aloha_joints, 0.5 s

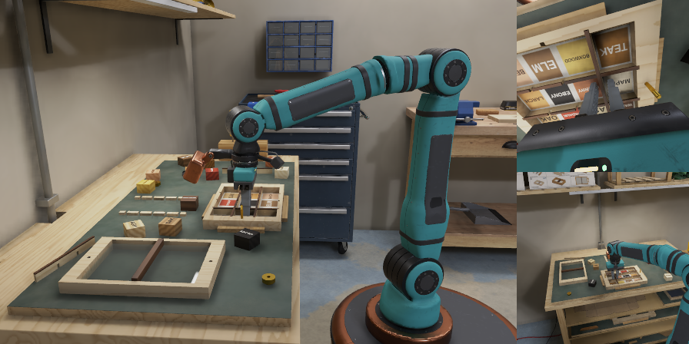R joints -19 -7 113 0 74 20, 550 165 40, 0 0 -100, 2 100 0, 18. Base. Camera 443 1218 466, 7 -95 -29, -100 -7 -1
[-0.327, -0.118, 1.973, -0.002, 1.284, 0.343, 0.16, 0.000, 0.000, 0.000]

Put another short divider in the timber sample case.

[-0.328, -0.123, 1.921, -0.003, 1.344, 0.336, 0.16, 0.000, 0.000, 0.000]
